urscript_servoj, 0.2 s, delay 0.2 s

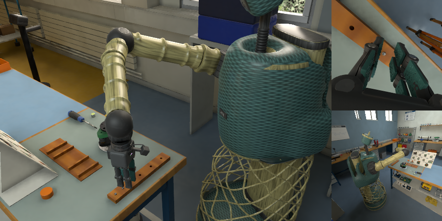R joints 111 9 74 93 -70 -77 -65, 680 190 66, 0 -1 -100, 59 81 0, 24. Torso joints 510. Base. Camera 791 949 805, -28 -80 -53, -94 35 -3
servoj([1.9377, 0.1508, 1.2893, 1.6297, -1.2174, -1.3468, -1.1266])
rq_move(201)
set_torso([0.510])
set_base([0.000, 0.000, 0.0000])

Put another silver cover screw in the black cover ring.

servoj([1.9328, 0.1507, 1.2815, 1.6340, -1.2235, -1.3364, -1.1245])
set_base([0.000, 0.000, -0.0001])
